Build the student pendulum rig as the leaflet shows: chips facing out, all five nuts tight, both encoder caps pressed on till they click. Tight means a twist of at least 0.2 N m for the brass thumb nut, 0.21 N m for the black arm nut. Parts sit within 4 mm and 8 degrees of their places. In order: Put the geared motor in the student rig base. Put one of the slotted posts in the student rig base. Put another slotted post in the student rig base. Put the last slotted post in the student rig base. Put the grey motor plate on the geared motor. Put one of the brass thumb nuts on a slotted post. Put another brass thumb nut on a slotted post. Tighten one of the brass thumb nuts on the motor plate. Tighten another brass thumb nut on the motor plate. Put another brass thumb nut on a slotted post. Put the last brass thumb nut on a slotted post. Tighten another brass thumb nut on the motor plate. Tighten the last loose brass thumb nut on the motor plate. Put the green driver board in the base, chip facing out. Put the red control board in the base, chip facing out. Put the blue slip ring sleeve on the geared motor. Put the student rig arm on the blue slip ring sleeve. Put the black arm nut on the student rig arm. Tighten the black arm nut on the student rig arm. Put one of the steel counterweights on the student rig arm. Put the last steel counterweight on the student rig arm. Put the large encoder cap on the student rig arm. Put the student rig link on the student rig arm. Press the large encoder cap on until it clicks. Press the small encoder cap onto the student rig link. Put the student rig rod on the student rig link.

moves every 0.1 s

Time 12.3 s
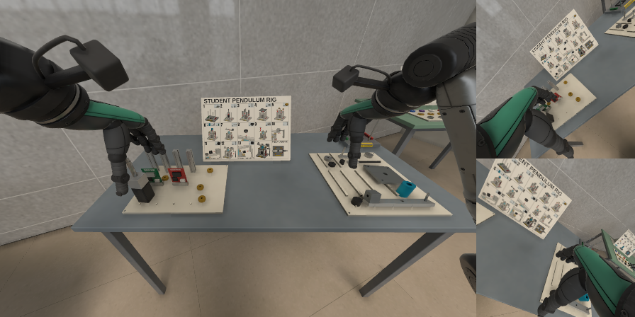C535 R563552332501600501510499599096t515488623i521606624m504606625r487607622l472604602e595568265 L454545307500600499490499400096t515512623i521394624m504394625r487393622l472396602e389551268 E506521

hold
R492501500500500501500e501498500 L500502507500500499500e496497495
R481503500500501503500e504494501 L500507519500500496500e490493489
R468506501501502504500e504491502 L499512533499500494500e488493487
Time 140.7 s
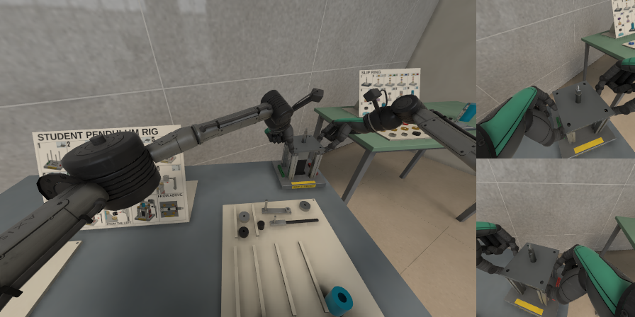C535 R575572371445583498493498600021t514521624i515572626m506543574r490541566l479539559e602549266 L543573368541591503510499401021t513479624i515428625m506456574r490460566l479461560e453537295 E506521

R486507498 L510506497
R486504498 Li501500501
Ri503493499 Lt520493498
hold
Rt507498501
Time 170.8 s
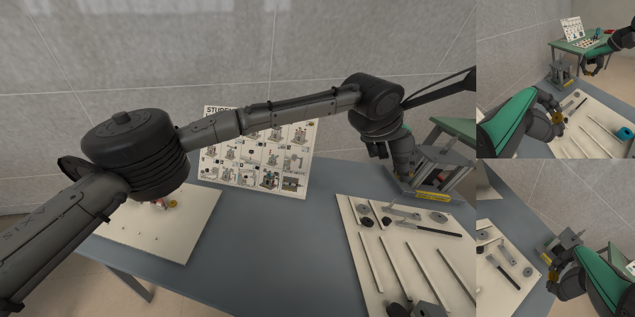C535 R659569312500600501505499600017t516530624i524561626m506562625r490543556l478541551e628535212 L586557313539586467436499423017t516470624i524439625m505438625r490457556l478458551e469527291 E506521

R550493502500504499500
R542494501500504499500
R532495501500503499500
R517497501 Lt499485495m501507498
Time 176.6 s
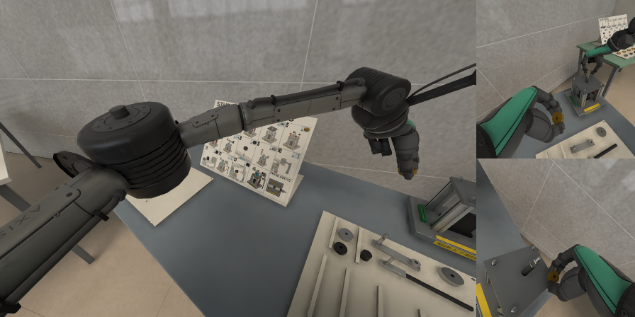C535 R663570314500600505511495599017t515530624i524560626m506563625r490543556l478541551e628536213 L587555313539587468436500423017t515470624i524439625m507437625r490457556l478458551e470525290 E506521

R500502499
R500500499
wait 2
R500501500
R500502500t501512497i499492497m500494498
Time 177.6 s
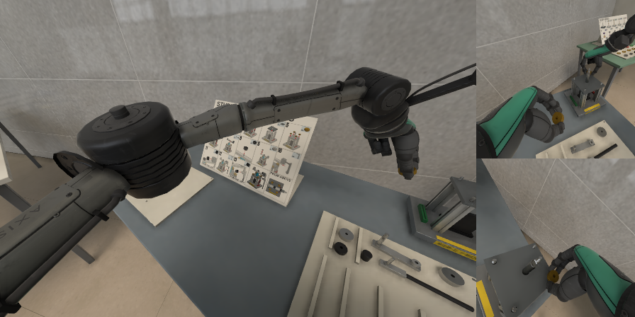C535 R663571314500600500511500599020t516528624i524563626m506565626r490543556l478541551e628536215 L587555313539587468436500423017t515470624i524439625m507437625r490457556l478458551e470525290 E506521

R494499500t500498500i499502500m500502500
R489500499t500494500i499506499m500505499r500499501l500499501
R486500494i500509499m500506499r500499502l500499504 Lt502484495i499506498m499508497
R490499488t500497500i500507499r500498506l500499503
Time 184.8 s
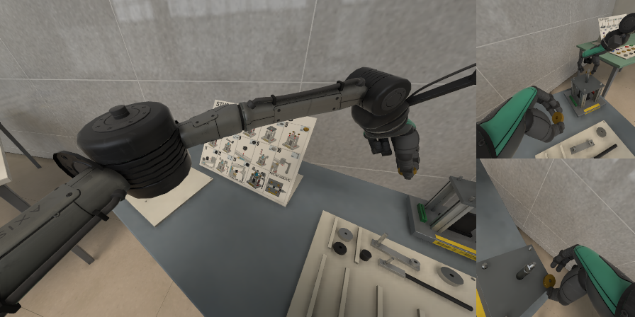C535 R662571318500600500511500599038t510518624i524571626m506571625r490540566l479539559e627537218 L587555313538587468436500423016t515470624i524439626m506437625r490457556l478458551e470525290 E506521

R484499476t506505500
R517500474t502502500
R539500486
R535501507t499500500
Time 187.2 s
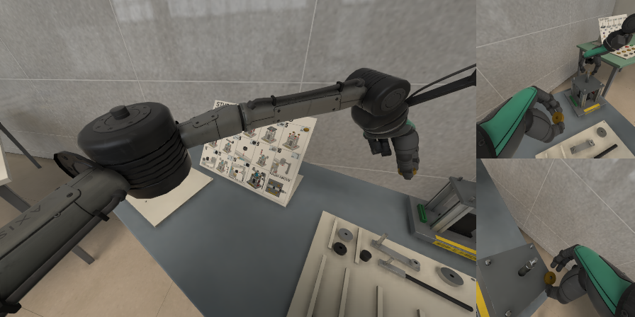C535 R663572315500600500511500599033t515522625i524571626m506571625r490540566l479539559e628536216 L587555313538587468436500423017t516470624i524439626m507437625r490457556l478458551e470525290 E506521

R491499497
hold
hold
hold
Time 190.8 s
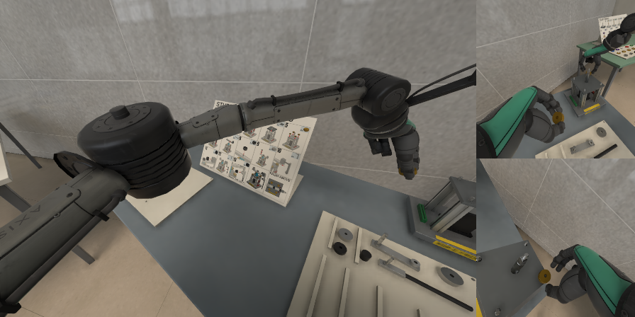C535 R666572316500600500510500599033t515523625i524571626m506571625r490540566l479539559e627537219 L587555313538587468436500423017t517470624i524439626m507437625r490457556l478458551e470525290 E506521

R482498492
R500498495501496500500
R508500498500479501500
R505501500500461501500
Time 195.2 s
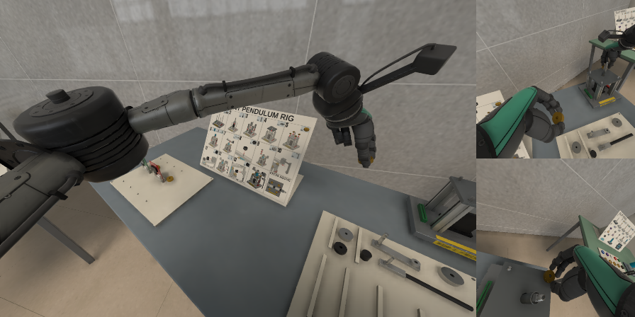C535 R664569314501600500581500558014t509532623i524565626m506557623r490543556l478542551e627536217 L566552321536590474444498417017t516470624i524439626m507437625r490457556l478458551e451521294 E506521

R489455503500497500500t505489501i500508500m500516502r500498506l501498505 L449491518501494505500e463493500
R483450501500496501500t504492501i500505500m500512502r500499504l500499504 L449491518501494505500e462492497
R478449501500495501500t503496501r500498506l500500504 L450491518501494505500e463493495
R472452501500494501500t502499500l501499504 L450492518501494505500e466494494
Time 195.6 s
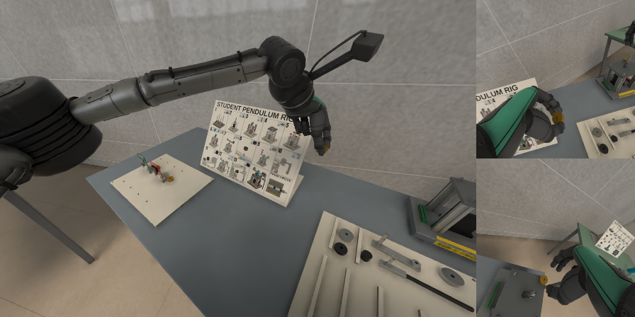C535 R658549315500600501578500562035t514522624i524572626m506571625r490541561l478540555e627534221 L545549329532592479452497412017t516470624i524439626m507437625r490457556l478458551e436518293 E506521

R466456502500493501500l501499504e497490514 L450492518501494505500e467497494
R459463503500491501500r500500502 L450492518501494505500e469497492
R453472504500490501500 L450491518501494505500e469497490
R449482504499489502500r500500501 L450492518501494505500m499506498e472498490
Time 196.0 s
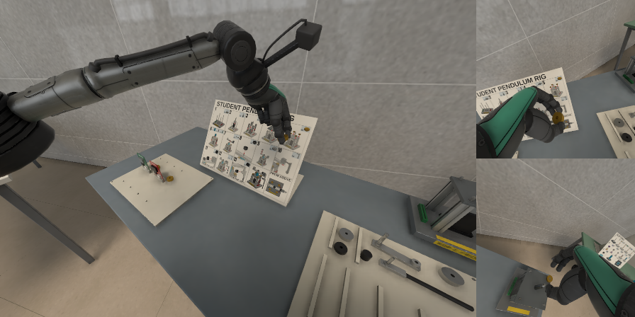C535 R641533316499600501570500571035t515522624i524572626m506571625r490540565l479539559e626531226 L523545336528595483461495408017t516470624i524439626m507437625r490457556l478458551e422516289 E506521

R446489504500488502500 L450492518501494505500e474497489
R445496504500488502500 L450492518501494505500
R444499503500488502500 L450491517501494505500
R444501504500488502500 L450492518501494505500
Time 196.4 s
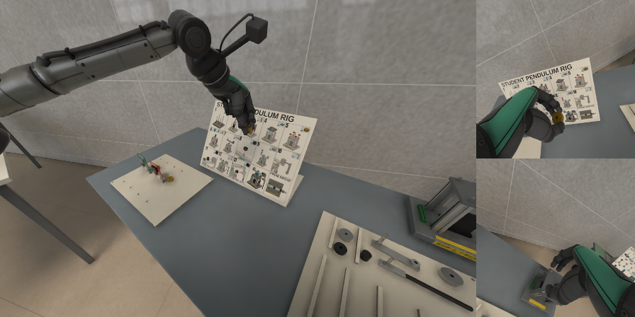C535 R617531318497600501557501582035t515522624i524572626m506571625r490540566l479539559e625530230 L502543344523596487469494405016t516470624i524439626m506437625r490457556l478458551e411516285 E506521

R444500504500488502500 L451492519501494505500e481500489
R444500504500488502500 L451492518501494504500e483498488
R445500504500488503500e493496518 L450492517502494504500e484498487
R445501504500488502500 L450492518502494505500
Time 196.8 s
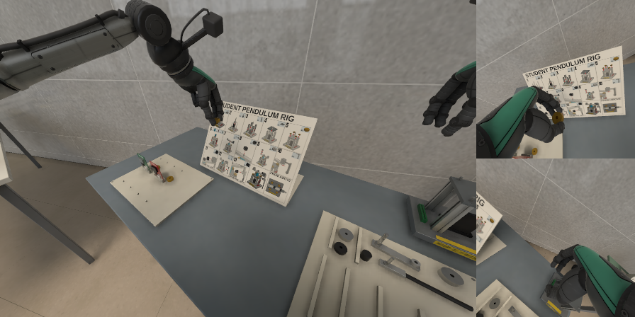C535 R594531320494600500541502591035t515522624i524572626m506571625r490540566l479539559e623530237 L480539352518598490478494403016t516470624i524439626m506437625r490457556l478458551e404516280 E506521

R445499504500488502500 L451490518502494505500
R445500504500488502500 L450492518501493505500
R444500504500488502500 L450492518501493505500
R444500504500488502500e485495526 L450492518501494505500e493497494
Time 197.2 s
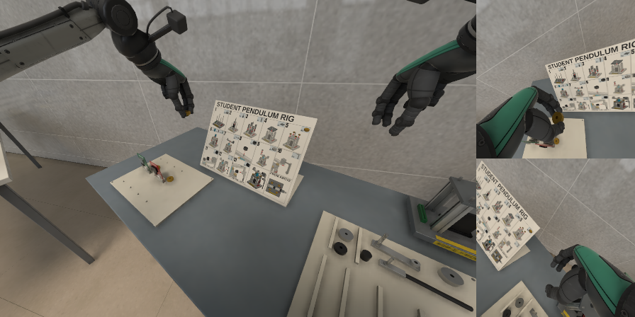C535 R570531321492600499525503597035t515522624i524572626m506571625r490540566l479539559e618529247 L459536360512599494488495401016t516470624i524439626m506437625r490457556l478458551e399517277 E506521

R445500504500488502500e483494526 L451492518502494505500e494496494
R445500504500488502500e481495526 L451492518502494505500e496498495
R445500504500488502500 L451492518501494505500e499499498
R445500504501489502500 L451492518501494504500e500498498
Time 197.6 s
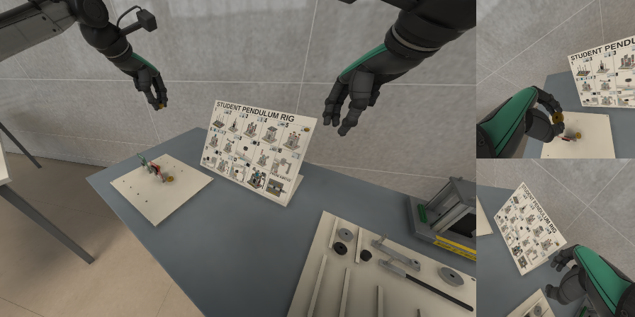C535 R546531323491600497507504600035t515522624i524572626m506571625r490540566l479539559e610526259 L438533368506600496497496400016t516470624i524439626m506437625r490457556l478458551e398516275 E506521

R444500504501489503500 L452493517502494504500e501498500
R444501504500488502500 L457494515502494505500e503497501
R445500505500488502500 L465494513501495504500
R445500504501488502500 L476495509501497503500
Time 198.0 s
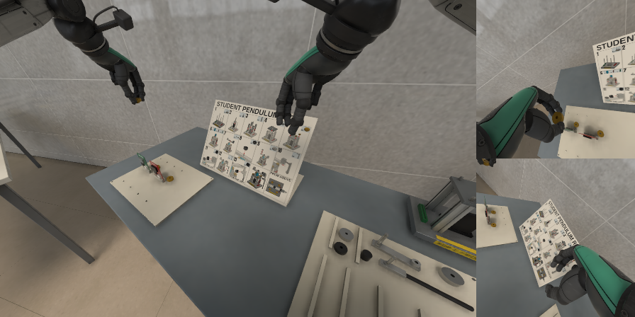C535 R522531325489599495490504599035t515522624i524572626m506571625r490540566l479539559e597524270 L419530374500600498505498400016t516470624i524439626m506437625r490457556l478458551e399514275 E506521

R445499504501488502500 L489497504
R445501504501488502500
R445505504501488502500e465498516
R447513504501489502500e469502513
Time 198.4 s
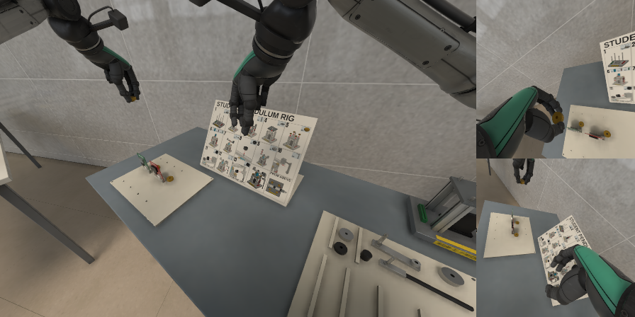C535 R498532327488599494472503596035t515522624i524572626m506571625r490540566l479539559e582523278 L416530376499600498506499400016t516470624i524439626m506437625r490457556l478458551e400514276 E506521

R451522503501490503500e473509511
R458533503500491502500e476516510
R465541503500492502500e483520507
R472548502501494502500
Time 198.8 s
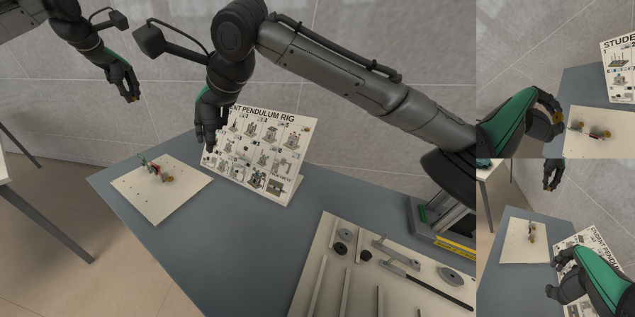C535 R480545328487599492459502591035t515522624i524572626m506571625r490540566l479539559e571529282 L416530376499600499506499400016t516470624i524439626m506437625r490457556l478458551e400514276 E506521

R479551502501496502500
R483552501500497501500
R484552501500496501500
R485547501e495521500 Li497510497m501507498
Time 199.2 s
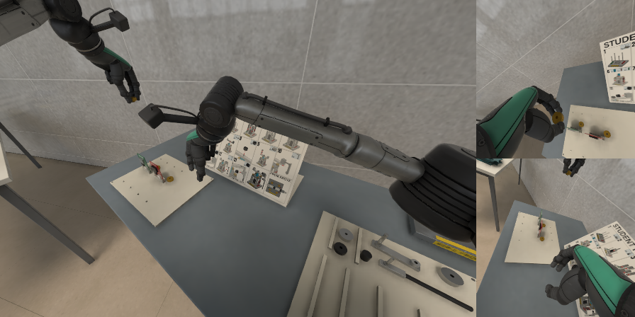C535 R471567329486599491453501588035t515522624i524572626m506571625r490540566l479539559e568540283 L416530376499600499506499400016t516470624i524439626m506437625r490457556l478458551e400514276 E506521

R488539501501498501500e495516500
R492526500501498501500
R496512500
hold
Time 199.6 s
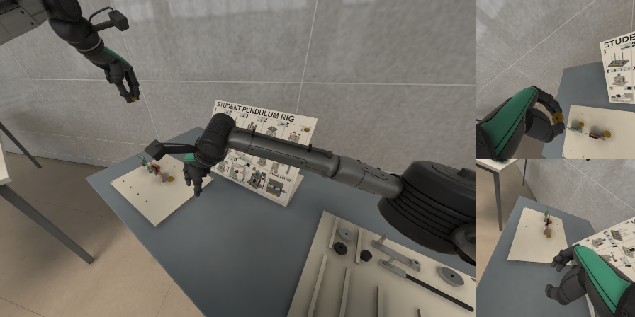C535 R467579329485599492451500587035t515522624i524572626m506571625r490540566l479539559e566545283 L416530376499600499506499400017t516470624i523439626m507437626r490457556l478458551e400514276 E506521

hold
hold
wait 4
B500500498
B500499493
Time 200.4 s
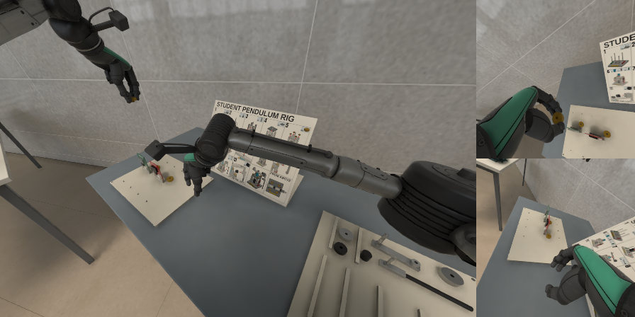C535 R467579330485599492451500587035t515522624i524572626m506571625r490540566l479539559e566545283 L416530376499600499506499400017t516470624i523439626m507437626r490457556l478458551e400514276 E506521

L501500500 B500499485
R501500499 B500498477
B500498468
B500497460
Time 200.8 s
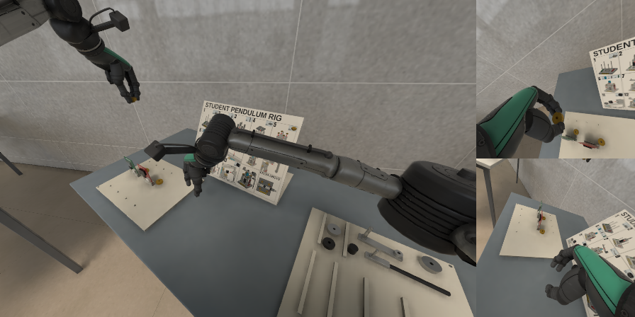C535 R467579329485599492451500587035t515522624i524572626m506571625r490540566l479539559e566545283 L416530376499600499506499400017t516470624i523439626m507437626r490457556l478458551e400514276 E506521

B500497452
R501499500 B500496445
B500496438
B500495433
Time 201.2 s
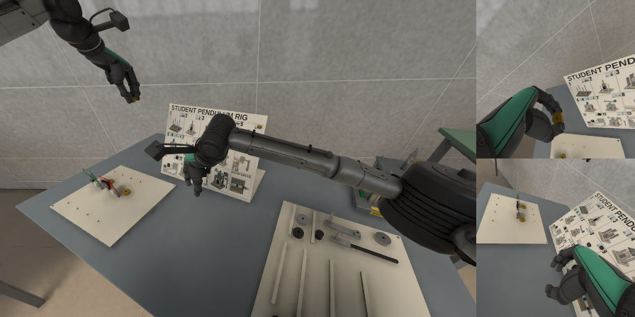C535 R467579329485599492451500587035t515522624i524572626m506571625r490540566l479539559e566545283 L416530376499600499506499400017t516470624i523439626m507437626r490457556l478458551e400514276 E506521

B500495428
Lt501485496i499509497 B500494423
B500494419
B500494418
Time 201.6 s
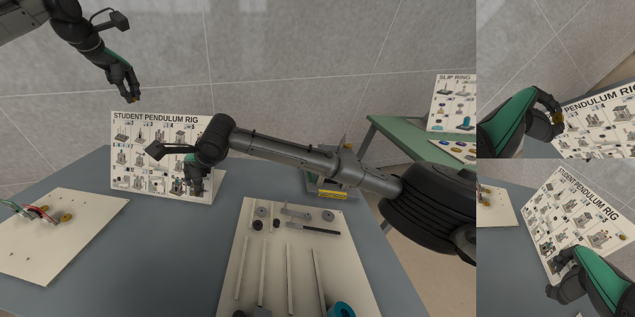C535 R467579329485599492451500587035t515522624i524572626m506571625r490540566l479539559e566545283 L416530376499600498506499400017t515470624i524439626m507437626r490457556l478458551e400514276 E506521

B500495416
B500494415
B500494415
B500494417
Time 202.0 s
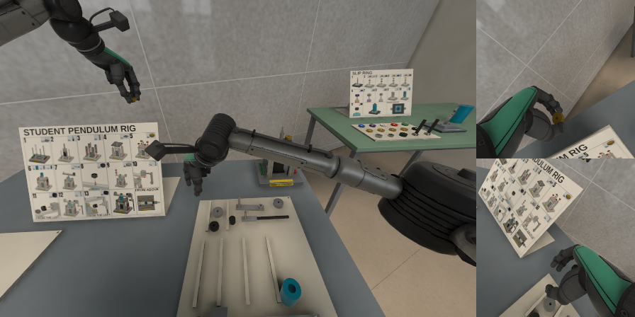C535 R467579329485599492451500587035t515522624i524572626m506571625r490540566l479539559e566545283 L416530376499600498506498400017t515470624i524440626m507437626r490457556l478458551e400514276 E506521

B500494419
B500494422
B500495426
B500496431
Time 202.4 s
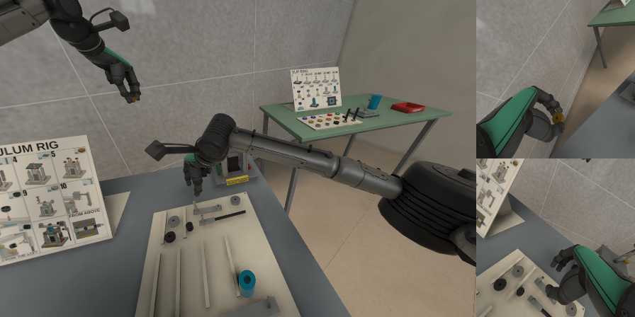C535 R467579329485599492451500587035t515522624i524572626m506571625r490540566l479539559e566545283 L416530376499600498506498400017t515470624i524440626m507437626r490457556l478458551e400514276 E506521

B500496436
B500496442
B500496449
B500497456
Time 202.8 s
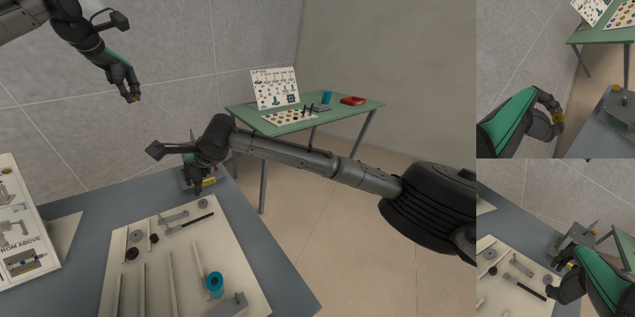C535 R467579329485599492451500587035t515522624i524572626m506571625r490540566l479539559e566545283 L416530376499600498506498400017t515470624i524440626m507437626r490457556l478458551e400514276 E506521

B500497464
B500498472
B500499481
B500499490
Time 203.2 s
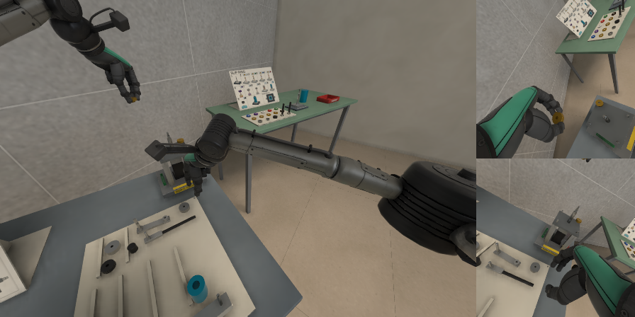C535 R467579329485599492451500587035t515522624i524572626m506571625r490540566l479539559e566545283 L416530376499600498506499400017t515470624i524440626m507437626r490457556l478458551e400514276 E506521

hold
hold
L500499499
hold
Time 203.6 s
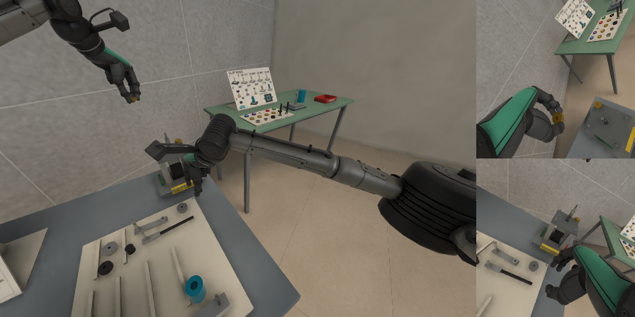C535 R467579329485599492451500587035t515522624i524572626m506571625r490540566l479539559e566545283 L416530376499600499506499400017t515470624i524440626m507437626r490457556l478458551e400514276 E506521

hold
hold
R503499508 L502509500
R506498517500501500500 L503520500
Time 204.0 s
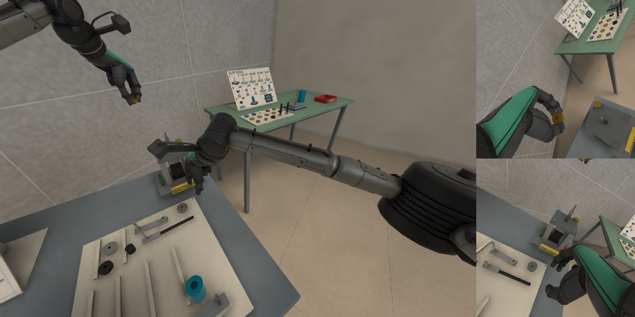C535 R468578332485599492451500587035t515522624i524572626m506571625r490540566l479539559e566545284 L417533376499600499506499400017t515470624i524440626m507437626r490457556l478458551e399514276 E506521

R508498524 L504531500
R509498527500501500500 L505537500501501499500
R509498525 L507542500
R507498521500501501500 L507544500t502485496m499508497
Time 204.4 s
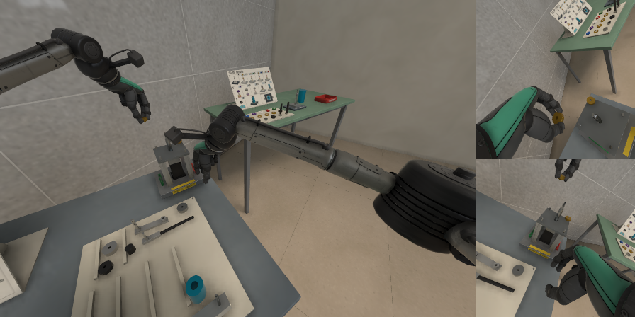C535 R472578342485599492452500588035t515522624i524572626m506571625r490540566l479539559e565545284 L419549376500600500505500400017t515470624i524440626m507437626r490457556l478458551e395521274 E506521

R504499512 L507543500e493513497
L506540500e494511496
L504533500e496509498
L501525500e497507498
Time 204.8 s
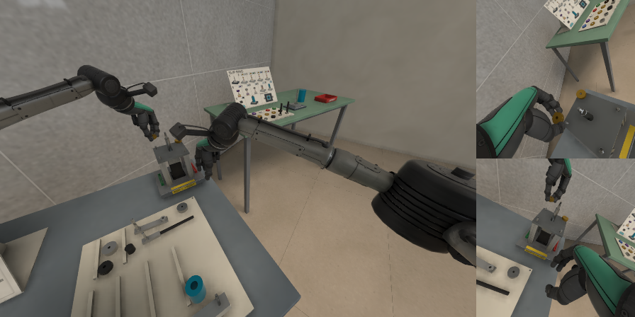C535 R472578344484598492453500588035t515522624i524572626m506571625r490540566l479539559e564545284 L421565376500600499505499400016t516470624i524440626m506437626r490457556l478458551e392526273 E506521

L500513499
L500504499
hold
hold
L500503499501500500500
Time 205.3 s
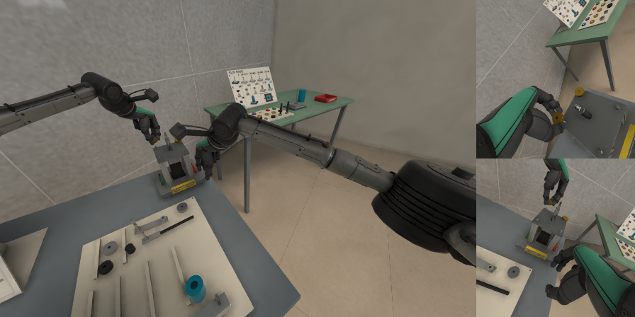C535 R472578344484598492453500588035t515522624i524572626m506571625r490540566l479539559e564545284 L421567376500600500505500400016t516470624i524440626m506437626r490457556l478458551e392527272 E506521

L500506499
L500507498501500500500
L500507498
L500507499
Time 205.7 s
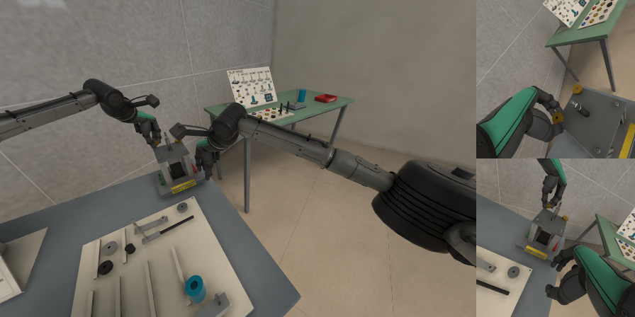C535 R472578344484598492453500588035t515522624i524572626m506571625r490540566l479539559e564545284 L421570375500600501505501400016t516470624i524440626m506437626r490457556l478458551e390528271 E506521

L500507500
hold
hold
L501499499
hold
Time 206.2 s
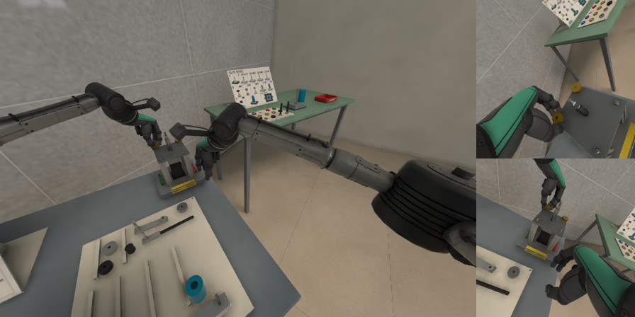C535 R472578344484598492453500588035t515522624i524572626m506571625r490540566l479539559e564545284 L421572375500600501505501400016t516470624i524440626m506437626r490457556l478458551e390529271 E506521

hold
L501501500
L500502500t501489497i498506498m500506498
L500501499499500500500t500496499i499502499m500502499
L500499499498500500500t500501500i500499500m500499500
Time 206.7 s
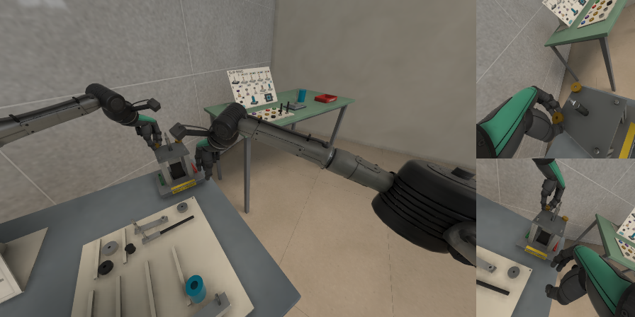C535 R472578344484598492453500588035t515522624i524572626m506571625r490540566l479539559e564545284 L421573375500600501505501400017t516470624i524439626m505437626r490457556l478458551e390529271 E506521

L499499499498500500500i500499500m500499500
L497499499t500502500i500499500m500499500
L493499499t500502500i500498500m500498500
L488500498t500505500i500494500m500495500r500501501l500501501
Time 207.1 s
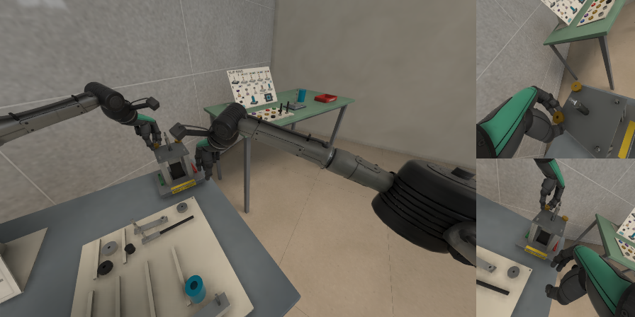C535 R472578344484598492453500588035t515522624i524572626m506571625r490540566l479539559e564545284 L420572375500600499505499400022t515472625i525435626m505435626r490457556l478458551e390529271 E506521

L486500492t500506500i499491499m501494500r500501502l501502503
L492499487t500504500r500502506l501502505
L516499489i499496499r500501504
L538499496i499500499r500503504
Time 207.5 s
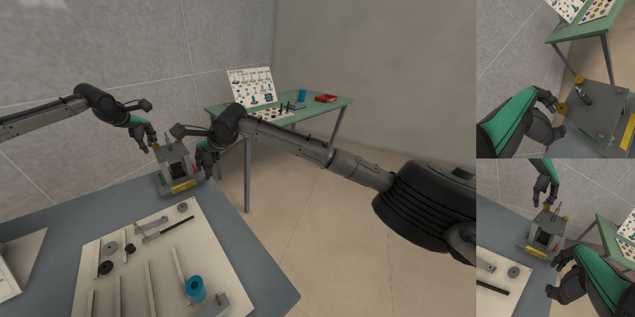C535 R472578344484598492453500588035t515522624i524572626m506571625r490540566l479539559e564545284 L419572371500600499505499400037t515477625i523421626m506429626r490459561l479461555e388530268 E506521

L533499512i500506499r500502503l500500502e517494518
L513500525i500506499m501507498r500501503
L481498522i500503501l500500502
L464501507i500502501r500500502l500500502
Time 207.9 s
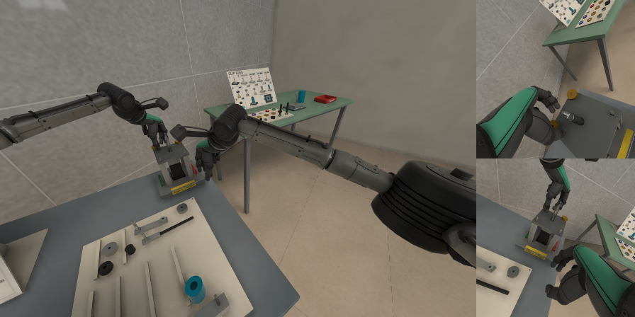C535 R472578345484598492453500588035t515522624i524572626m506571625r490540566l479539559e563545284 L423573379500600498505498400034t516478625i523428625m506429625r490461564l479461558e394529275 E506521

L469500487r500499502
L486500474t493494499
L520499478
L541499492t500499500e505495505
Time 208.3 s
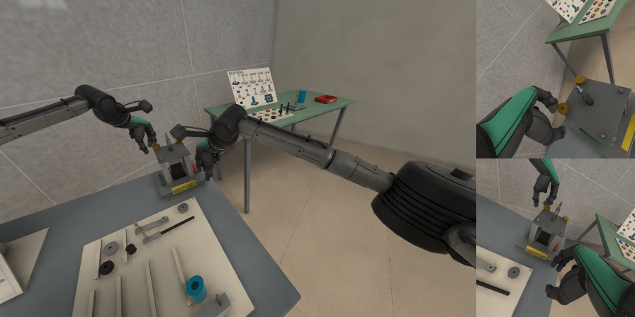C535 R473578345485598492453500588035t515522624i524572626m506571625r490540566l479539559e564545284 L418573372500600499506500400036t514478624i523423626m506429625r490460566l478461559e388530269 E506521

L536500512i501506499
L513500524i501507499
L481499521i500502500
L463500507i501500500
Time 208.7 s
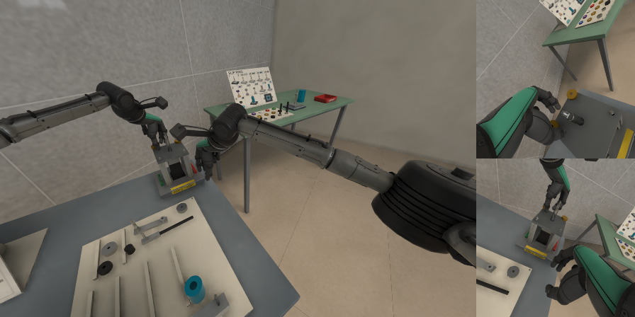C535 R472578344484598492453500588035t515522624i524572626m506571625r490540566l479539559e563545284 L423572379500600498505498400033t516478625i524430625m506429625r490460566l478461559e393529275 E506521

L469500487i500499500
L486500474t493494499
L520500478e490496488
L541499492t499499500
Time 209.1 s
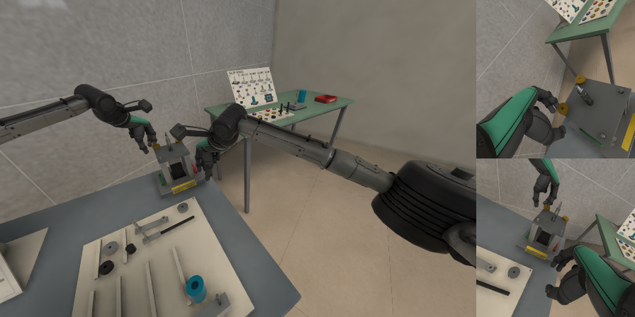C535 R473578344485598492453500588035t515522624i524572626m506571625r490540566l479539559e564545284 L418573372500600500506500400036t515477624i523423626m506429625r490460566l478461559e388530268 E506521

L536500512i500507499
L513501524i500507499
L480499521i500501500
L463500507
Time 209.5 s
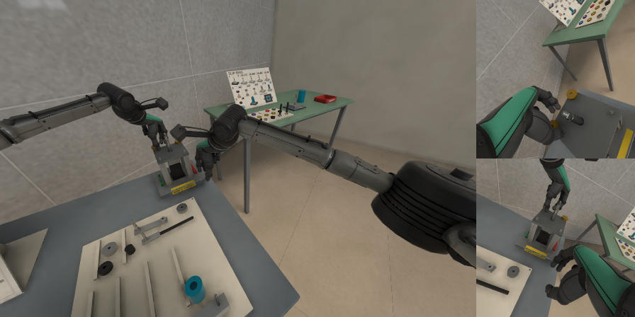C535 R472578345484598492453500588035t515522624i524572626m506571625r490540566l479539559e563545284 L423573379500600498505498400033t515478625i524430625m506429625r490460566l478461559e393529275 E506521

L469500487
L487500474t494494499
L520499478
L540499493e506496507
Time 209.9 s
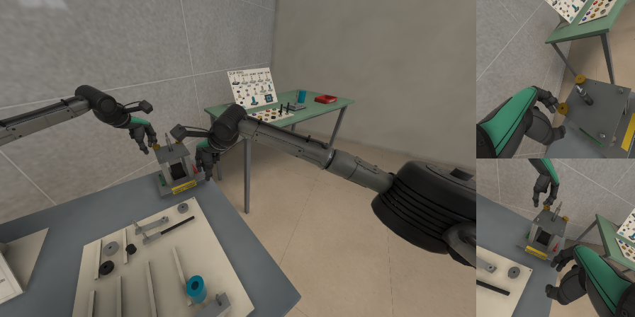C535 R473578345485598492453500588035t515522624i524572626m506571625r490540566l479539559e564545284 L418573372500600500506500400036t514477624i523423626m506429625r490460566l478461559e388531269 E506521

L535500512t501500500i501507499e518493520
L513500524i500507499
L481498521i500501500
L464501507
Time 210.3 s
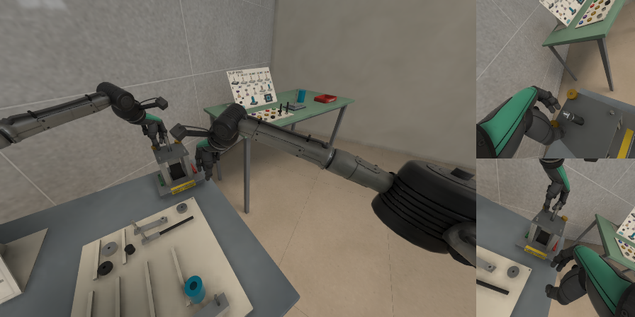C535 R472578344484598492453500588035t515522624i524572626m506571625r490540566l479539559e563545284 L423573379500600498505498400033t516477625i524430625m506429625r490460566l478461559e393529275 E506521

L469501487t499500500
L486501474t493494499
L520499478
L541498493t500499500
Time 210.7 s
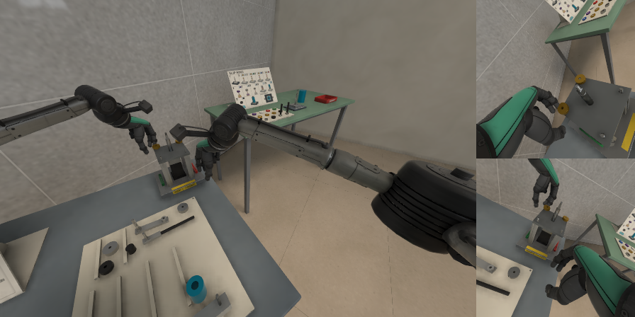C535 R472578344485598492453500588035t515522624i524572626m506571625r490540566l479539559e564545284 L418573372500600500506500400036t514477624i523423626m506429625r490460566l478461559e388530268 E506521

L536500512e518495520
L514501523i500507499e520494520
L484499513i500501500e506498507
L470499496
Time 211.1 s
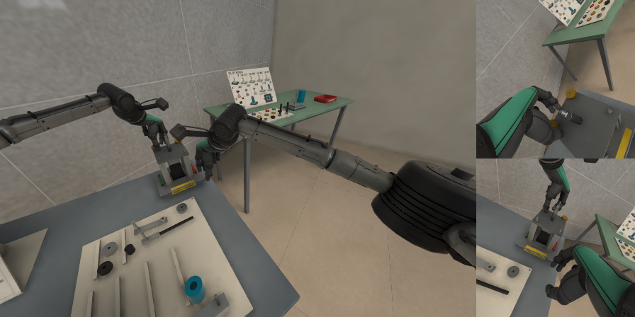C535 R472578344484598492453500588035t515522624i524572626m506571625r490540566l479539559e563545284 L424573377499600498505498400032t515477625i524430625m506429625r490460566l478461559e393529274 E506521

L475499492500500499500
hold
hold
L502500500
